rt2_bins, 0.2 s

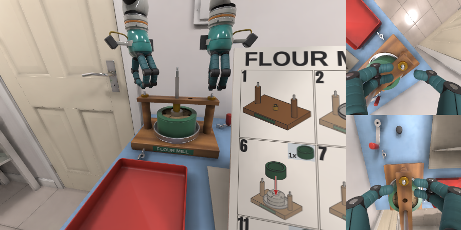R 496 -221 999, 0 -2 -100, -92 39 0, 37, tips 0 -27 130, 12 27 130, -12 27 130. L 579 -25 997, -1 -1 -100, 93 38 -1, 37, tips 0 28 130, 12 -26 131, -12 -26 131. Base. Head -14 24. Camera 198 -23 1066, 88 -23 -41, -25 -97 0

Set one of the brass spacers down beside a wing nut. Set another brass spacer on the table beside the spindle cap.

0 128 128 128 128 128 128 180 128 128 128 128 128 128 128 128 128 128 128 127 130 128 126 180 128 128 128 128 128 128 128 128 128 128 128 128 128 128
